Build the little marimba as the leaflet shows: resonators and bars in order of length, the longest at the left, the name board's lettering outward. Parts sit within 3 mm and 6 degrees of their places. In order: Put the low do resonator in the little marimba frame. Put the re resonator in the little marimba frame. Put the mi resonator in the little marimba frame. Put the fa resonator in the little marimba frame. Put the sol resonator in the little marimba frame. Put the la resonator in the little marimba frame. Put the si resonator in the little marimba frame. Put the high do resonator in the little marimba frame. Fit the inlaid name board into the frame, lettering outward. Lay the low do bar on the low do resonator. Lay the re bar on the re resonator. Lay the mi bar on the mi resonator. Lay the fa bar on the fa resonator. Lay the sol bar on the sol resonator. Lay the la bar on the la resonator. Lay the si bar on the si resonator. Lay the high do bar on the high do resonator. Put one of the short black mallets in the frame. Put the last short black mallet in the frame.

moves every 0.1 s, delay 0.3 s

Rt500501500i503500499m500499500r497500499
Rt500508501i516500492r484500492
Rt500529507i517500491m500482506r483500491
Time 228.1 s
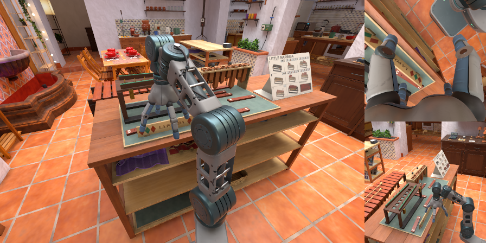C535 R487589369500600500412500453161t500407658i593500658m500593658r407500658e524559318 E472535

Rt500533506i517500490m500482505r483500490
Rt500533503i514500490m500484504r486500490
Rt500533498i513500490m500490501r487500490
Rt500530497i511500491m500491501r489500491
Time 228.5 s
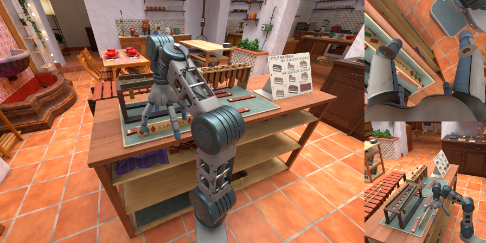C535 R487589369500600500412500453141t500425662i607500651m500585661r393500651e524559318 E472535

Rt500525496i509500492m500492500r491500492
Rt500522495m500492500
Rm500493500
Rt500508498m500493500
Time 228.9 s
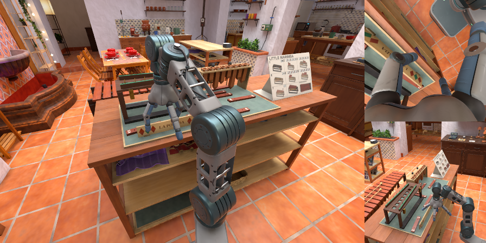C535 R487589369500600500412500453080t500470661i623500639m500569663r377500639e524559318 E472535

Rm500494499
Rm500495499
Rm500495499
Rm500495499
